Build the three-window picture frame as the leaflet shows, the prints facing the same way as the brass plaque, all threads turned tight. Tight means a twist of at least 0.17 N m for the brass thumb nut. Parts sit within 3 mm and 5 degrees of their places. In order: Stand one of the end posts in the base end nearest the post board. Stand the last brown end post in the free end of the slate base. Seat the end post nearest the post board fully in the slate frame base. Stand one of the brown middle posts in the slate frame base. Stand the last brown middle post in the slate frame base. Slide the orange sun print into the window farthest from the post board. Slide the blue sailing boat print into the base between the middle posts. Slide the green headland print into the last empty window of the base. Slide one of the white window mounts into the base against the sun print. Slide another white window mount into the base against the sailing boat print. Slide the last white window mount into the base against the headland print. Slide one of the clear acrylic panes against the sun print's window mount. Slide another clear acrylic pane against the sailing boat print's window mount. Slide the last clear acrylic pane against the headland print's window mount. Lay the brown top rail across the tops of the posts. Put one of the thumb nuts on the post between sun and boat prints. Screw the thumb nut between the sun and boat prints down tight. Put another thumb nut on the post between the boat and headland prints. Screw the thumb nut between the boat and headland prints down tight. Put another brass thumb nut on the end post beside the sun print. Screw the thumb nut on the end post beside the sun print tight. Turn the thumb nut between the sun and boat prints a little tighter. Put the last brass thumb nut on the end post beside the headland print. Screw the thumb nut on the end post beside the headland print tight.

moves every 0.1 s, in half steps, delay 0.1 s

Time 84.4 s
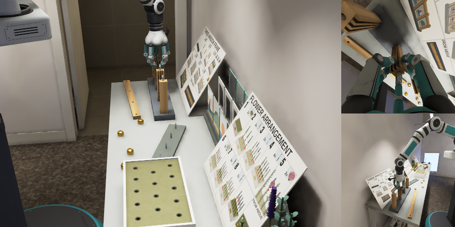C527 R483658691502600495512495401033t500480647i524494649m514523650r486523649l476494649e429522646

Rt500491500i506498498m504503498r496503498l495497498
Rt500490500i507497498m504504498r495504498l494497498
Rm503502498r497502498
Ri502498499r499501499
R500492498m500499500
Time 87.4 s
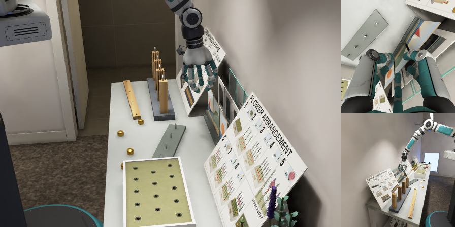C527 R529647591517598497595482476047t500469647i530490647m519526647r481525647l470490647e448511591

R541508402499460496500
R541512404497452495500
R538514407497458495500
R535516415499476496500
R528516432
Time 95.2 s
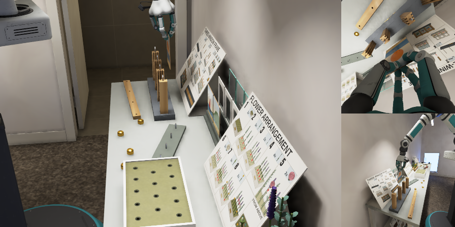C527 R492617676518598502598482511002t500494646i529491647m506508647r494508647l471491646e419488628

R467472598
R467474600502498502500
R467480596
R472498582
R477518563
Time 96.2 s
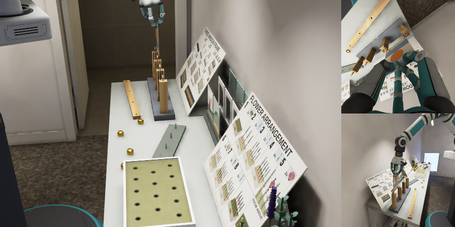C527 R482618706517598502598483512002t500494646i529491647m506508647r494508647l471491646e415497642

hold
R500498498
R500500498
R501504496
R503508496500500502500
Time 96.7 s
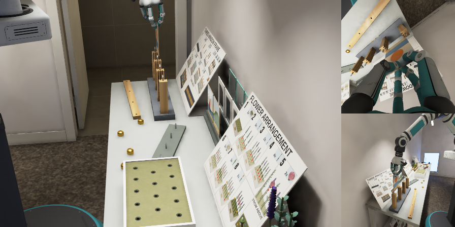C527 R482618707517598502598483512002t500494646i529491647m506508647r494508647l471491646e415498642

R505508495
R503510496500502502500
R501510496
R499512496
R499510496
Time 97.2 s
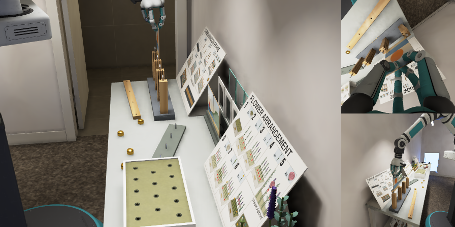C527 R483621706516599502598484511002t500494646i529491647m506508647r494508647l471491646e417500643

R498508498
hold
hold
hold
hold
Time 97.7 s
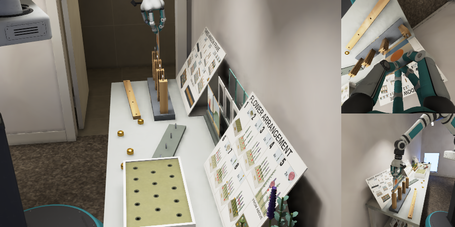C527 R483623706516599502598484511002t500494646i529491647m506508647r494508647l471491646e417501644

hold
R501498494
R501498492
hold
R499496496
hold
R498498498
R498506498
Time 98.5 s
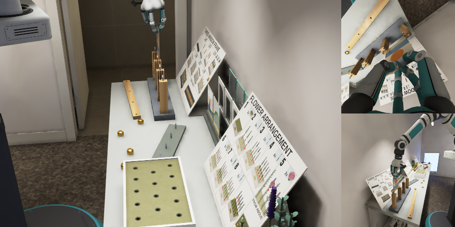C527 R483623706516599502598484511002t500494646i529491647m506508647r494508647l471491646e417500643

R498518498
R498538498
R499554496
R499564496
R501564496
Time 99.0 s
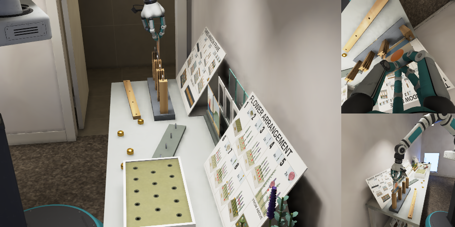C527 R483635706516599501598484511002t500494646i529491647m506508647r494508647l471491646e420507646

R500564498
R498564498
R498560498
R499552496
R499538496
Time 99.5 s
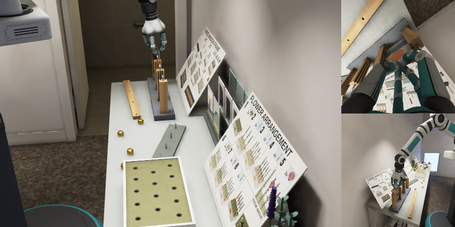C527 R483653706516599502598484511002t500494646i529491647m507508647r494509647l471491646e424518650

R499522496
R499508496
hold
hold
Rt500492500i506498500m503505500r497505500l494498500
hold
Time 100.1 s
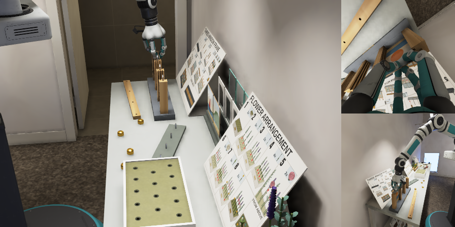C527 R483655706516599502598484511002t500494646i529491647m507509647r494509647l470491646e424521651

Rt500492500m503505500r496505500
Rt500494500m502502501r498502501l494498501
Rt500498500m500500501r500500501l492497502
Rt500501500m499499500r501499500l489496502
Rl488496503
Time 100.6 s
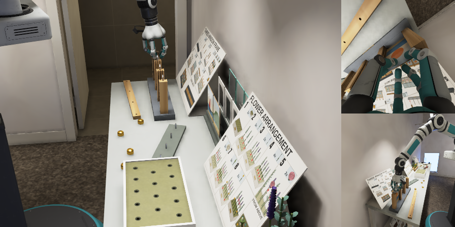C527 R483654706516599502598484511016t500485645i535489647m510513648r491513648l467489646e424520651

hold
Rm500499500
Rl490498502
Rl491499502
Rl491500501
Rl492500501
R499488494l492501501
R499472492l493501501
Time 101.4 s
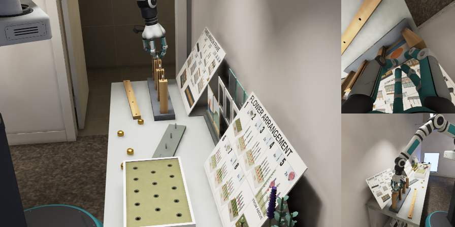C527 R483654706516599502598484511013t500486645i535489647m509512647r492512647l465489647e424520651

R502448488l495500501
R509432481l502500500
R526446454l508501499
R543474424500500498500t500499501m500501500l507500499
R552494408t500498501r499500500l504500499
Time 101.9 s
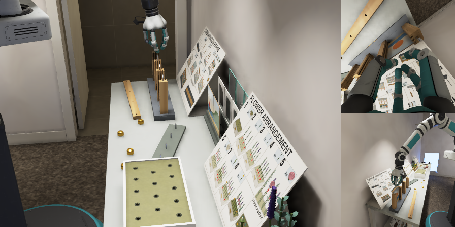C527 R487642699516599502598484511013t500486645i535489647m509512647r492512647l464489647e425510644

R553500406
R553504406498500498500r499501500
R552506408l499500500
R552508408500500498500
R553508406
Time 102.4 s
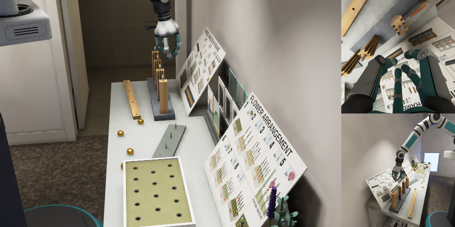C527 R502643675518598502598482511015t500484646i535489647m509513647r491513647l466489647e433508632

R553508406500500498500
R551508405
R552508408500500498500
R552508408
R552510408500500498500
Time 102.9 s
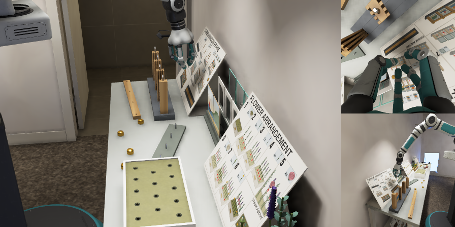C527 R516646650519598503598481511016t500484646i535489647m509513647r490513647l465489647e441510619

R552510408
R552512408499500496500
R550514407
R547516415
R541518426
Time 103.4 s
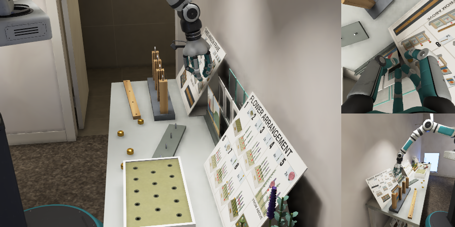C527 R531650626520598502597480511016t500484646i535489647m509513647r490513647l465489647e448517607

R527518450
R513514472
R504508489
R501500496500500498500
hold
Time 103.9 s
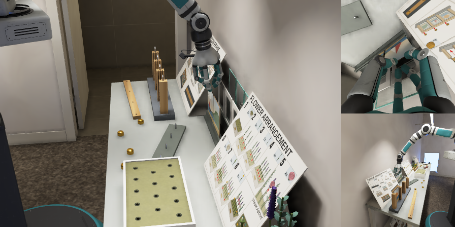C527 R537654616520598502597479511016t500484646i535489647m509513647r490513647l465489647e451522603

hold
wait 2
R498498502
hold
R498498502
hold
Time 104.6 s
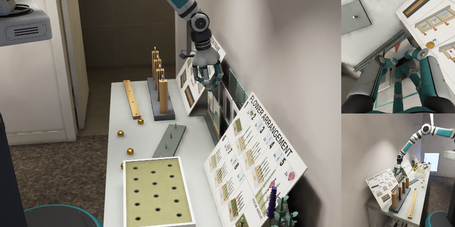C527 R536654617521598502597479511016t500484646i535489647m509513647r490513647l465489647e451522603

hold
hold
R496506499
R494512499
R494520499
R496522499
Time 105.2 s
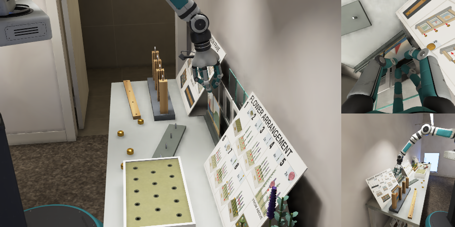C527 R536656617521598502597479511016t500484646i535489647m509513647r490513647l465489647e451523603

R498520500
R500514498
hold
R498500500
hold
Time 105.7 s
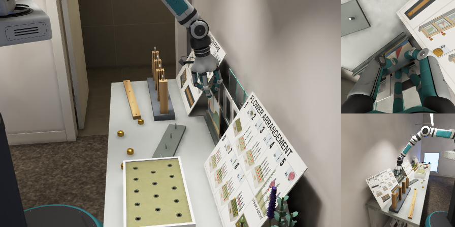C527 R536660617521598502597479511016t500484646i535489647m509513647r490513647l465489647e452526603

hold
Rt500510499i494502500m496495499r503495500l506502500
R498498498m495494498r504494499
Rt500509498m495493497r505493497
Rt500505498m494492495r506492495
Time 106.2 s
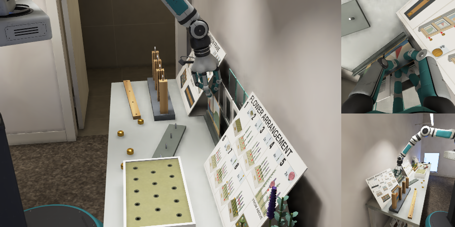C527 R536660617521598502597479511004t500492646i530490647m507509647r493509647l470490647e452526603

Rt500507497m494492495
Rt500509495
Rt500511494r508492494
Rt500512493
Rt500512493
Rt500512492
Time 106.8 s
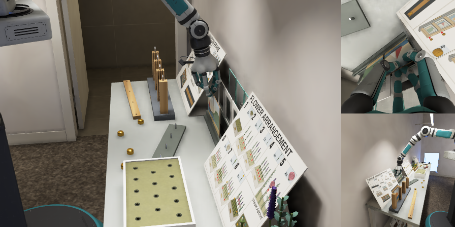C527 R536660617521598502597479511002t500494645i529491647m506508647r494509647l471491647e452526603

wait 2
R498488500
R498478500
R498470500
R494466499
R482456497
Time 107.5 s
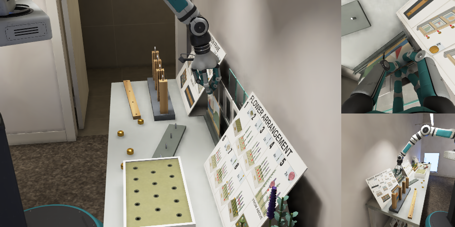C527 R536656617521598502597479511002t500494645i529491647m506508647r494509647l471491647e451522603

R468446497500500502500
R449434501
R437430512
R433434535
R437444558502500502500
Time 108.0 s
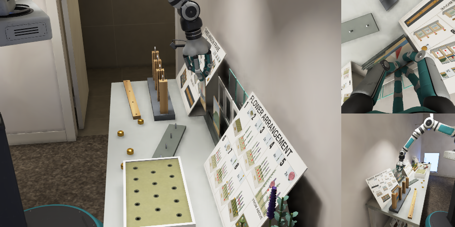C527 R524640618521598502597479511002t500494645i529491647m506508647r494509647l471491647e441503604

R442454575
R448460580499500504500
R449462583
R449460583
R447460582
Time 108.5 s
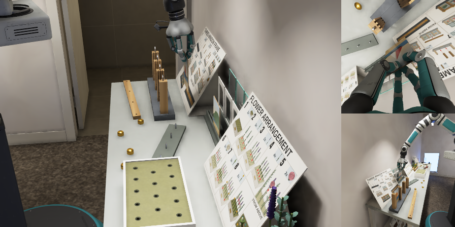C527 R509629639519598502598481511002t500494645i529491647m506508647r494509647l471491647e431492614

R448460580
R448462580502500502500
R450462581
R450462581502498502500
R450464579
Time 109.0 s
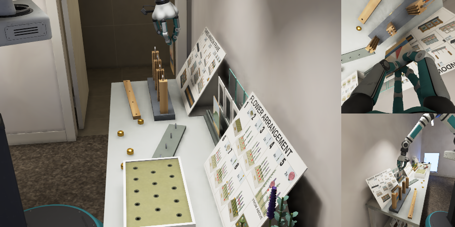C527 R496619661518598502598482511002t500494645i529491647m506508647r494509647l471491647e420486622

R455476571500500502500
R462494558500500502500
R478512533
R492520509
R498514498
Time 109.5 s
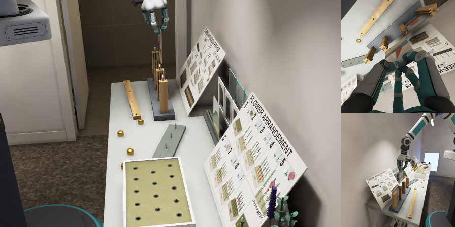C527 R486617676517599502598483512002t500494645i529491647m506508647r494509647l471491647e417487628

R499504496
R499498496
hold
hold
hold
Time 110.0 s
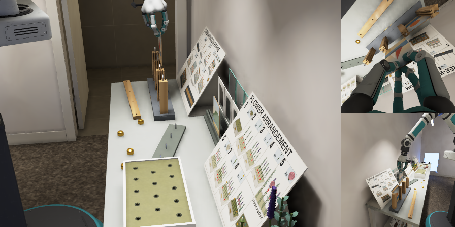C527 R486618676517599502598483512002t500494645i529491647m506508647r494509647l471491647e417487628

R501498496
R501498494
hold
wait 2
R498502498502500500500
R498508500502502500500
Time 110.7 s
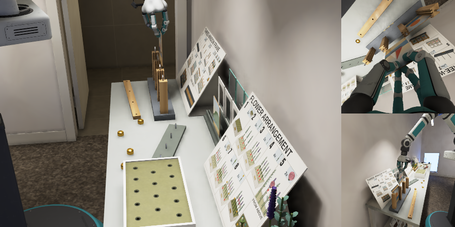C527 R487618676517599503598483512002t500494645i529491647m506508647r494509647l471491647e417487628

R498512498502502502500
R498514498
R498514498
R498512498
R498506498
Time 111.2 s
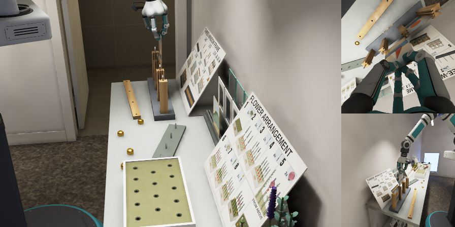C527 R486622676516599503598484511002t500494645i529491647m506508647r494509647l471491647e419489629

hold
hold
R498508498
R498522498
R500542498
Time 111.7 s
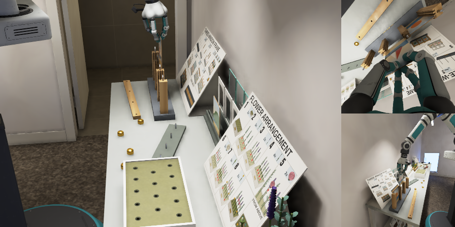C527 R486627676516599503598484511002t500494645i529491647m506508647r494509647l471491647e420491630

R500556498
R499564496
R499564496
R498564498
R498564498
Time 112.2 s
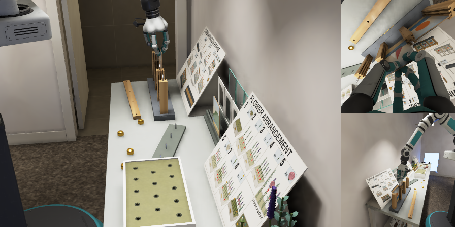C527 R486642676516599503598484511002t500494645i529491647m506508647r494509647l471491647e426501635

R498558498
R499550496
R498532498
R498518498
hold
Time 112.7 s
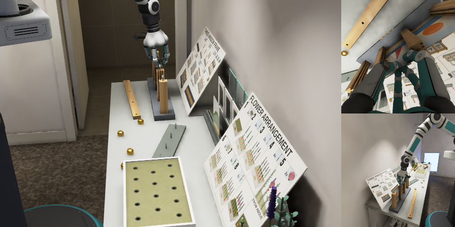C527 R486654676516599503598484511002t500494645i529491647m506508647r494509647l471491647e430509637

hold
hold
Rt500492500i506498500m503505500r497505500l494498500
hold
Rt500492500m503505500r497505500
Rt500491502
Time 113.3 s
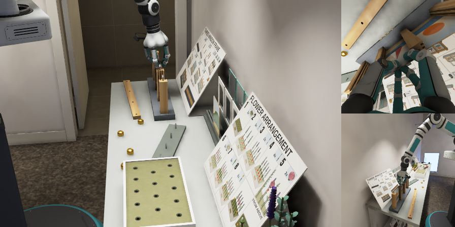C527 R486654676516599503598484511011t500488645i533489647m508512646r492512646l466489647e430509638

Rt500495502m501501501r499500501
Rt500499501m500499500r500499500
hold
hold
hold
R498488498
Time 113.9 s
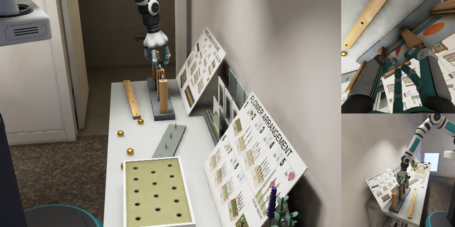C527 R486654676516599503598484511016t500483647i535489647m509512646r491513646l465489647e430509638

R501472496
R501448492
R507432483m500501500
R526446454500500498500
R543474424
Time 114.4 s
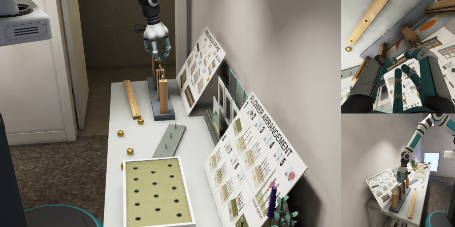C527 R490642670517599503598483511016t500483647i535489647m509513646r491513646l465489647e427500632

R552494410
R554502408
R552506408500500498500r500501500
R550506407
R550508407498500498500
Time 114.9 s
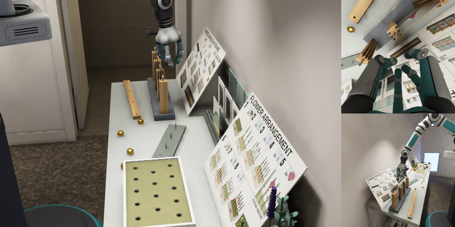C527 R505643646517598504598483511017t500483647i535489647m509513647r491513646l465489647e435501619

R552508408
R552510408498500498500
R552510408
R552508410
R552510410500500498500
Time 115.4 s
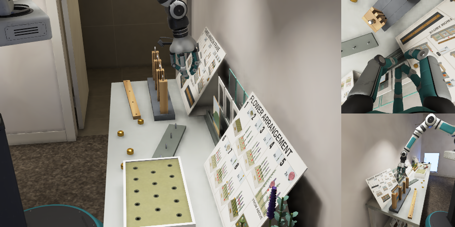C527 R518646624518598503598482511017t500483647i535489647m509513646r491513646l465489647e443506607

R552510410
R550510409498500498500
R550512409499500496500
R550514411
R546516419
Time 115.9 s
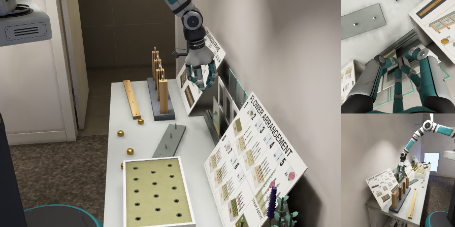C527 R534650598520598503597480511017t500483647i535489647m509513647r491513647l465489647e449515594

R540518430
R527518452
R513516472
R504508489
hold
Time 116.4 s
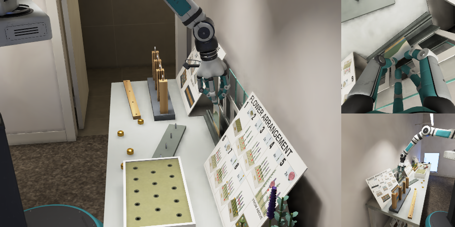C527 R539655588520598503597480511017t500483647i535489647m509513647r491513647l465489647e452523588

hold
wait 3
R497496504
hold
hold
hold
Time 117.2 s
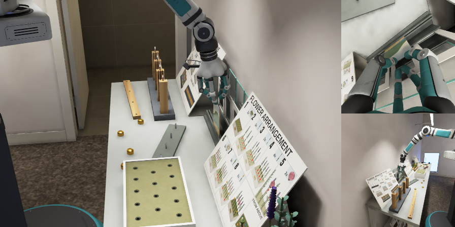C527 R539654589520598503597480511017t500483647i535489647m509513647r491513647l465489647e452523588

R496504499
R496512497498500498500
R496518497
R496520497
R498518500
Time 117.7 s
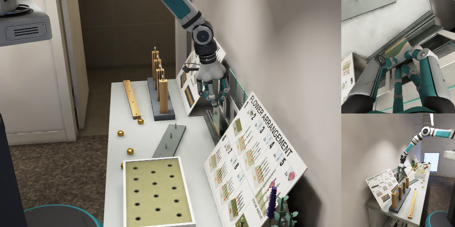C527 R539658589521598502597479511017t500483647i535489647m509513647r491513647l465489647e453525588

R498514500
R498506500
R498500500
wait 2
Rt500510499i494502500m496495499r503495499l506502500
hold
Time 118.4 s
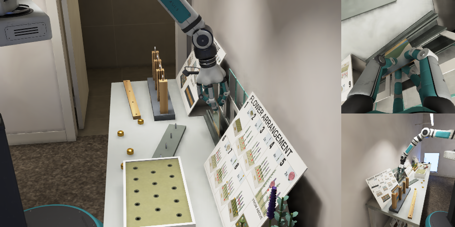C527 R539660589521598502597479511014t500486647i534489647m509512646r491513646l466489647e453527588

Rt500510498m496494499r504495499
Rm495493497r505494498
Rt500506497m495493496r505493497
Rt500508495m494492495r505493496
Rt500510494r507492495
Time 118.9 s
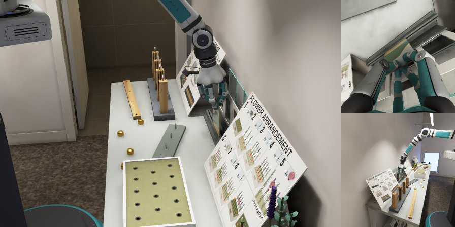C527 R539660589521598502597479511002t500493646i529491647m506508646r494508647l471491647e453527588

Rt500511494r508492494
Rt500512493
Rt500513493r507492494
Rt500514492
hold
R498496500
R498488500
R498478500
R496470499
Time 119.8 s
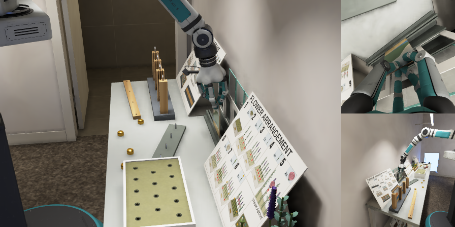C527 R539658588521598502597479511002t500495646i529491647m506509647r494509647l471491647e453525588

R494464501
R482456511
R465452524500500502500
R451448546
R442448565
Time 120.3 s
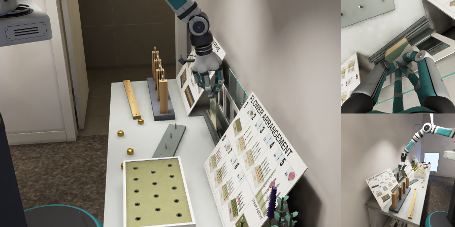C527 R533647594521598502597479511002t500495646i529491647m506509647r494509647l471491647e448513591

R438448575500500502500
R438450577
R438448575
R438448575500500502500
R438448575
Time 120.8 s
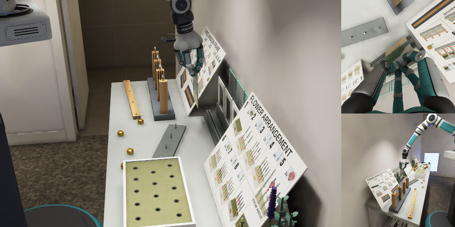C527 R516634614520598502597480511002t500495646i529491647m506509647r494509647l471491647e437496601

R438450575
R439450573501498504500
R439450573
R440450575
R440454575500500502500
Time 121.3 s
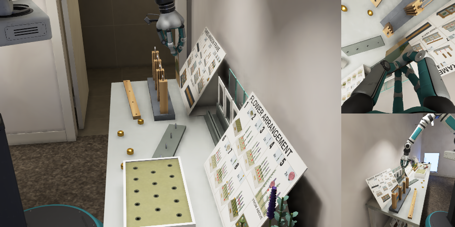C527 R498619636518598502598482512002t500495646i529491647m506509647r494509647l471491647e423484609

R444464567
R452478557
R470502533502500502500
R488518510
R499516496
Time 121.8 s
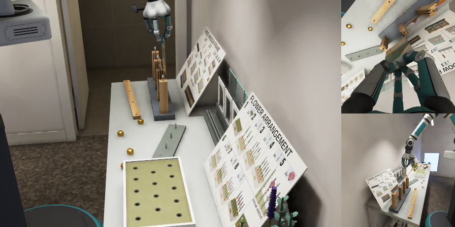C527 R490618646517599502598483512002t500495646i529491647m506509647r494509647l471491647e418481614

R501504496
hold
hold
hold
hold
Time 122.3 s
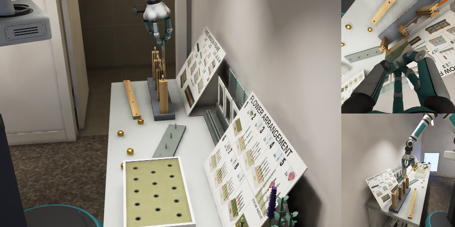C527 R490618646517599502598483512002t500495646i529491647m506509647r494509647l471491647e418481614

R501500494
hold
hold
hold
R498502498500500502500
R498506498501500504500
